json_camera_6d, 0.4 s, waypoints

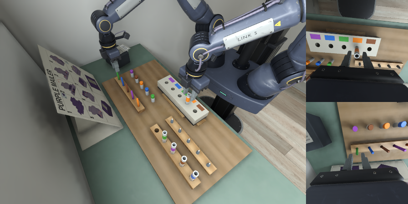R -188 -174 750, 4 60 80, 55 66 -52, 26. L 151 -30 621, 4 60 80, 54 66 -52, 34. Camera 611, -4 -60 -80
{"right": {"position": [-0.188, -0.174, 0.750], "rotation": [0.837, -0.456, 0.302, 0.546, 0.658, -0.519], "gripper": 0.026}, "left": {"position": [0.151, -0.030, 0.621], "rotation": [0.838, -0.456, 0.299, 0.544, 0.660, -0.518], "gripper": 0.034}}

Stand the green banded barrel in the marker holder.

{"right": {"position": [-0.189, -0.174, 0.750], "rotation": [0.837, -0.456, 0.302, 0.546, 0.658, -0.519], "gripper": 0.026}, "left": {"position": [0.129, -0.028, 0.558], "rotation": [0.838, -0.456, 0.299, 0.544, 0.660, -0.518], "gripper": 0.034}}
